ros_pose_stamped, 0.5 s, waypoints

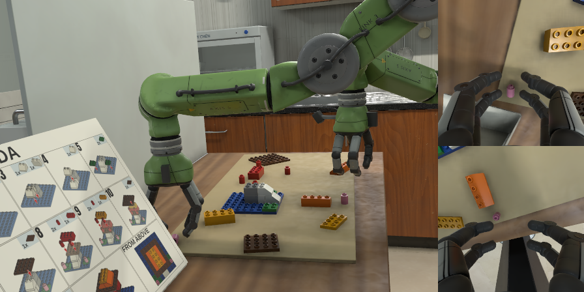R 315 -41 74, 0 0 -100, -21 -98 0, 51, tips 18 -34 133, 18 34 133, -18 34 133, -18 -34 133. L 633 235 33, 0 0 -100, -95 -32 0, 31, tips 19 24 147, 18 -24 146, -18 -24 147, -18 24 147. Base. Camera 234 1015 366, 35 -92 -20, -94 -34 -8
right_pose: {position: {x: 0.3154, y: -0.0406, z: 0.0742}, orientation: {x: 0.994, y: -0.107, z: -0.001, w: 0.000}}
right_gripper: {position: 0.0513}
right_thumb: {thumb_x: 0.0184, thumb_y: -0.0338, thumb_z: 0.1329}
right_index: {index_x: 0.0184, index_y: 0.0335, index_z: 0.1327}
right_middle: {middle_x: -0.0184, middle_y: 0.0337, middle_z: 0.1332}
right_ring: {ring_x: -0.0184, ring_y: -0.0336, ring_z: 0.1332}
left_pose: {position: {x: 0.6333, y: 0.2351, z: 0.0328}, orientation: {x: 0.813, y: -0.582, z: -0.002, w: 0.001}}
left_gripper: {position: 0.0314}
left_thumb: {thumb_x: 0.0185, thumb_y: 0.0238, thumb_z: 0.1466}
left_index: {index_x: 0.0184, index_y: -0.0236, index_z: 0.1464}
left_middle: {middle_x: -0.0184, middle_y: -0.0237, middle_z: 0.1469}
left_ring: {ring_x: -0.0184, ring_y: 0.0237, ring_z: 0.1468}
base: {forward: 0.0000, left: 0.0000, turn_left: 0.000}

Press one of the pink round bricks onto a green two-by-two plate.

right_pose: {position: {x: 0.3153, y: -0.0408, z: 0.0742}, orientation: {x: 0.994, y: -0.107, z: -0.001, w: 0.000}}
right_gripper: {position: 0.0514}
right_thumb: {thumb_x: 0.0184, thumb_y: -0.0337, thumb_z: 0.1334}
right_index: {index_x: 0.0184, index_y: 0.0337, index_z: 0.1326}
right_middle: {middle_x: -0.0184, middle_y: 0.0338, middle_z: 0.1334}
right_ring: {ring_x: -0.0184, ring_y: -0.0337, ring_z: 0.1334}
left_pose: {position: {x: 0.6328, y: 0.2354, z: 0.0242}, orientation: {x: 0.813, y: -0.582, z: -0.001, w: 0.000}}
left_gripper: {position: 0.0318}
left_thumb: {thumb_x: 0.0185, thumb_y: 0.0242, thumb_z: 0.1465}
left_index: {index_x: 0.0184, index_y: -0.0230, index_z: 0.1464}
left_middle: {middle_x: -0.0184, middle_y: -0.0230, middle_z: 0.1470}
left_ring: {ring_x: -0.0184, ring_y: 0.0232, ring_z: 0.1467}
base: {forward: 0.0001, left: 0.0000, turn_left: 0.000}
